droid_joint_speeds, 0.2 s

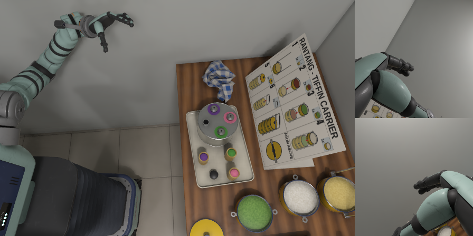R joints 50 -9 7 131 34 -90 110, 517 -81 1270, 54 84 11, 84 -55 5, 81, tips 13 -10 103, 18 89 104, 3 90 105. L joints -12 48 55 123 122 -40 46, 368 443 1226, 60 -80 0, -72 -54 -44, 81, tips 13 10 103, 18 -89 104, 3 -89 105. Torso joints 248. Base. Camera 591 2 1707, -8 38 -92, 100 5 -7

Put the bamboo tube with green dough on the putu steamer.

[-0.01, 0.03, 0.03, -0.04, 0.03, 0.04, -0.02, 0.00, 0.000, 0.000, 0.000, 0.000, 0.000, 0.000, 0.000, 0.000, 0.000, 0.01, 0.03, -0.05, 0.01, -0.07, 0.05, 0.03, 0.00, 0.000, 0.000, 0.000, 0.000, 0.000, 0.000, 0.000, 0.000, 0.000, 0.000, 0.134, -0.051, 0.23]
